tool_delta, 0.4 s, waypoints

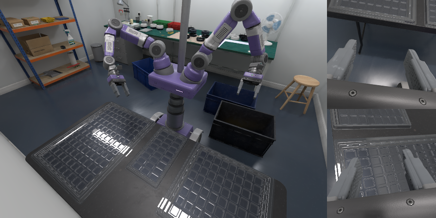R -241 532 765, 44 57 -70, -59 -40 -70, 64. L 474 490 714, -38 64 -67, -85 5 53, 76. Camera 742, 1 65 76, 100 -1 0

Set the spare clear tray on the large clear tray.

R605492624466491541485 L544426584471489514474
